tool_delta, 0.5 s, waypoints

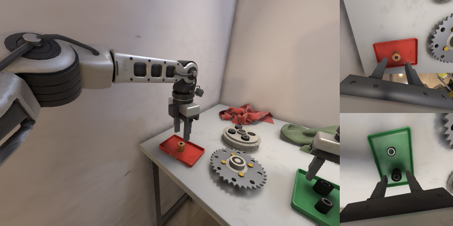R 401 295 214, 0 100 0, -72 0 69, 50. L 42 253 374, 0 100 1, 48 0 -88, 49. Base. Camera 336, 0 42 91, 100 0 0

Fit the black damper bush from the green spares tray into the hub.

R500500500500500499460 L500500500500500500500 B500500500
